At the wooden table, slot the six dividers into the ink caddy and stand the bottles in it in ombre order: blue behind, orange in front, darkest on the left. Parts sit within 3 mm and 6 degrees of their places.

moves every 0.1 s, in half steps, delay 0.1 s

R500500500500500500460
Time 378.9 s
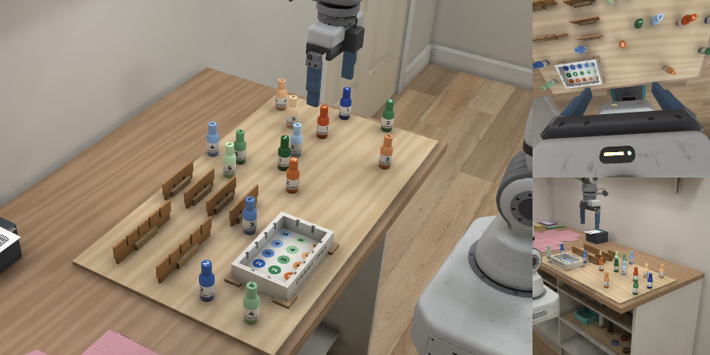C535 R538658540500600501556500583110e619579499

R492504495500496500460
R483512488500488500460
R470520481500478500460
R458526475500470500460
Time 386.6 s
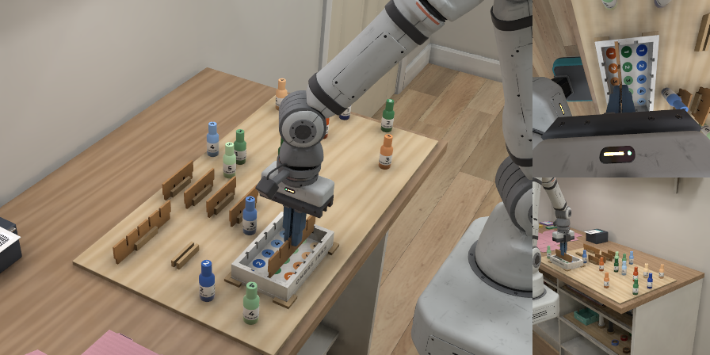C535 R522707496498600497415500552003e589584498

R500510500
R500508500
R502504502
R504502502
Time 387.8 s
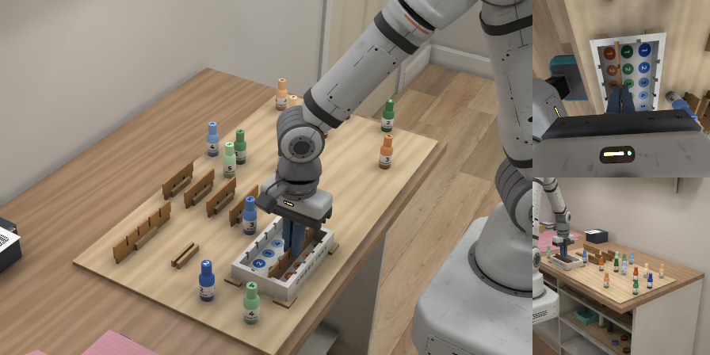C535 R522712496499600500414500552003e585585497

hold
hold
R500502500500500500514
R500502500500500500506
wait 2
R500490500
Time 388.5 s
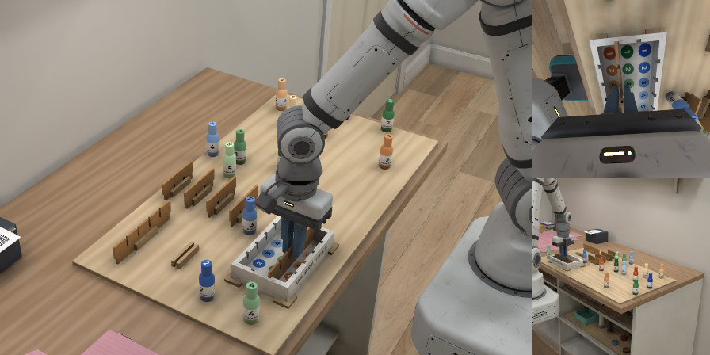C535 R522712496500600500414500552008e585585497

R500470500
R492452501
R477442506
R453452511500500500518
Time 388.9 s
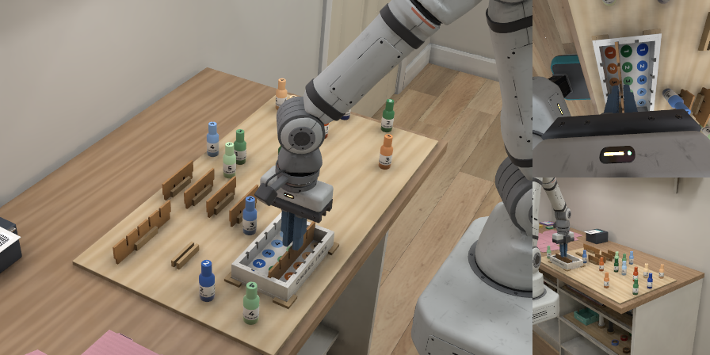C535 R520705496499600500414500552008e590584498

R426472518
R407492522
R401500523
R399500525
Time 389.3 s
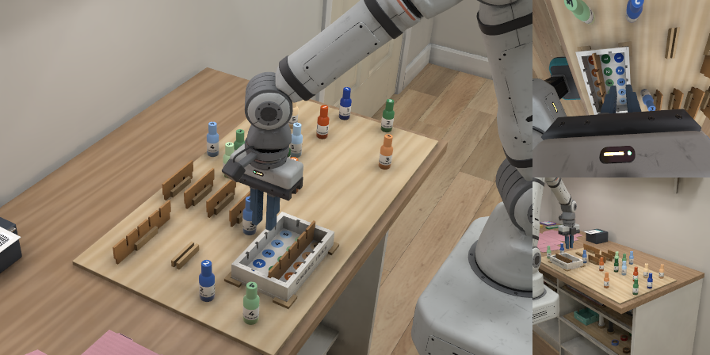C535 R504700500500600500414500552025e578588499

R399500525
R399502525
R399502525
R399500525
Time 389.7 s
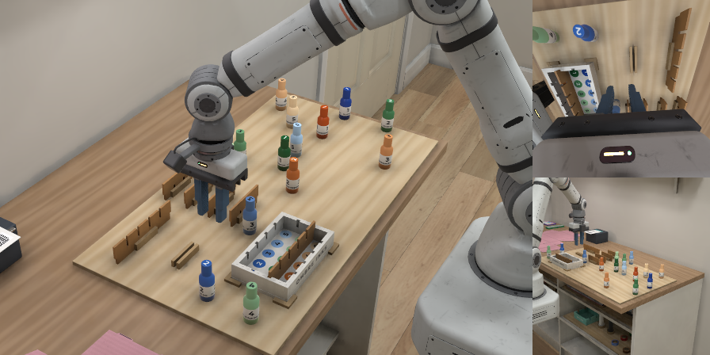C535 R482700506500600500415500552026e561598502

R399500523
R409508522
R428524518
R452532513
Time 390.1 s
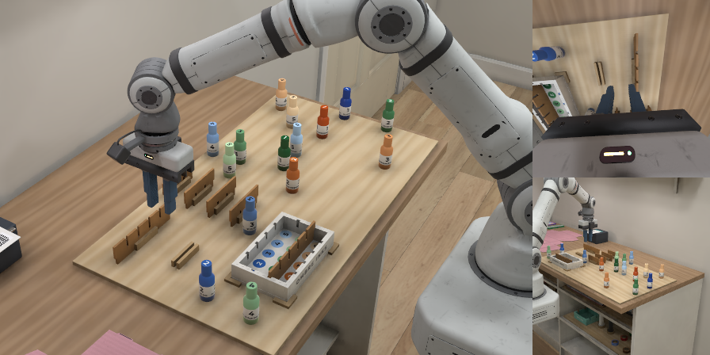C535 R462701511500600500414500552026e547611504

R475534505
R492524501
R500512500
R502502500500500500500
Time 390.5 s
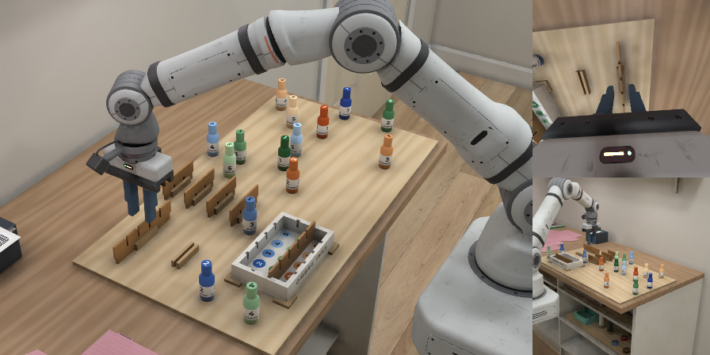C535 R457707512500600500415500552026e543615505

hold
hold
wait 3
R500514498
R500528498
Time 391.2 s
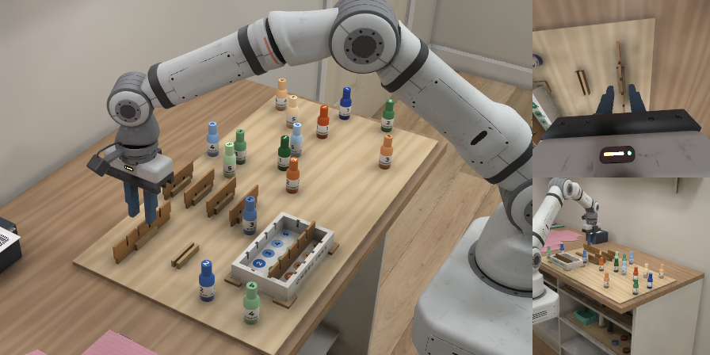C535 R457708512500600500415500552026e543616505

R500532498
R500526500
R500514500
hold
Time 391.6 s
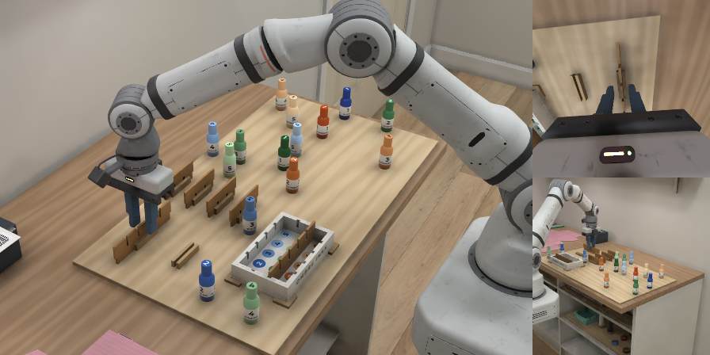C535 R457714512500600500415500552026e541618505

hold
R500500500500500500474
R500500500
hold
hold
